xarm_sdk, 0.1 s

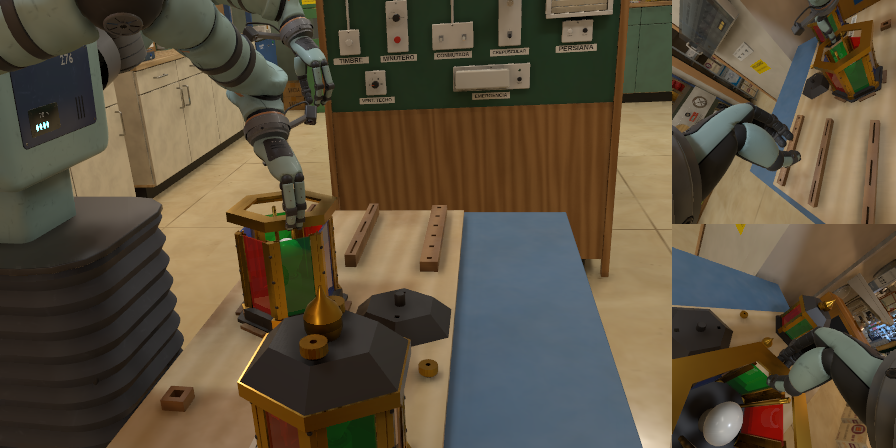R 457 -50 185, -1 -1 -100, 49 -87 1, 16, tips 13 24 104, 17 52 106, 4 53 105. L 406 314 288, 0 -1 -100, -79 62 0, 16, tips 13 -25 104, 18 -54 105, 3 -54 105. Base. Camera 720 -859 491, -23 91 -35, 97 21 -8
right.set_servo_cartesian([457.1, -50.1, 185.4, 179.5, 0.6, 29.6])
right.set_gripper_position(166)
right.move_thumb(13.1, 24.2, 104.3)
right.move_index(17.4, 52.1, 105.6)
right.move_middle(4.0, 52.8, 104.8)
left.set_servo_cartesian([406.0, 313.6, 288.4, -180.0, -0.4, -128.0])
left.set_gripper_position(171)
left.move_thumb(12.5, -24.9, 104.5)
left.move_index(18.0, -53.8, 105.2)
left.move_middle(3.0, -53.6, 105.3)
base.move(0.0, 0.0, 0.0)

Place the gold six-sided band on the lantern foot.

right.set_servo_cartesian([457.4, -51.2, 175.0, 179.9, 0.3, 29.6])
right.set_gripper_position(11)
right.move_thumb(14.7, 42.1, 97.6)
right.move_index(16.7, 40.8, 101.0)
right.move_middle(4.1, 48.0, 103.1)
left.set_servo_cartesian([405.8, 313.1, 288.6, -180.0, -0.4, -128.0])
left.set_gripper_position(170)
left.move_thumb(12.3, -24.9, 104.5)
left.move_index(18.0, -53.6, 105.1)
base.move(-0.1, 0.0, 0.0)
